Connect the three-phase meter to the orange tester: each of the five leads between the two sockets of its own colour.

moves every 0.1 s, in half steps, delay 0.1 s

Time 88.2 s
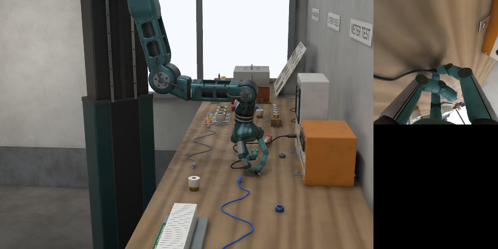C514 R553624617518587453532450420019t500530605i510506649m489506649e484556643

R498458499500502500500
R498470499
R500486500
hold
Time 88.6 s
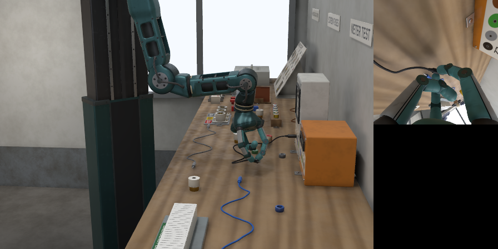C514 R552615617518587453532450419019t500530605i510506649m489506649e483556643

hold
hold
R504494495500492500500
R510490491500482500500
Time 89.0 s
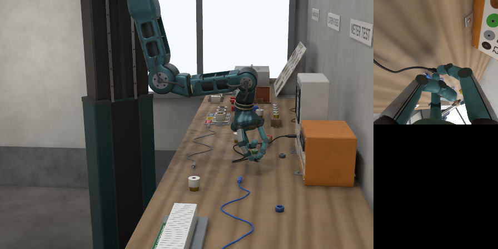C514 R553615617518587453532450419019t500530605i510506649m489506649e484556643

R512486486499474497500
R514486480498468495500
R513488477498466495500
R512488475496466494500
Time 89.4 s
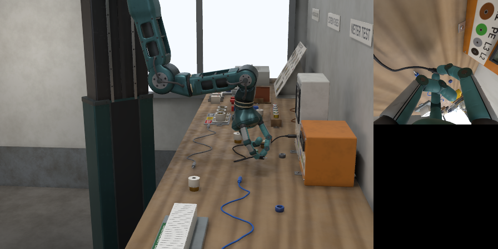C514 R556612613529586458547449428019t500530605i510506649m489506649e484556642

R509490471496466494500
R508494469495466496500
R509494467494466498500
R511494468494466498500
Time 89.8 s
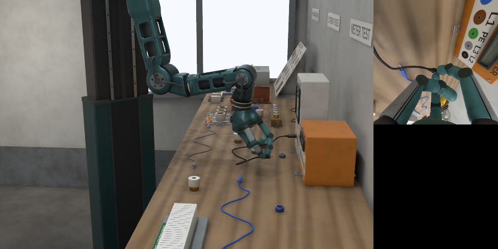C514 R558610607543583465562445444019t500530605i510506649m489506649e483556641

R512492470496466499500
R515490474496466500500
R519490484496466500500
R525488497496466500500
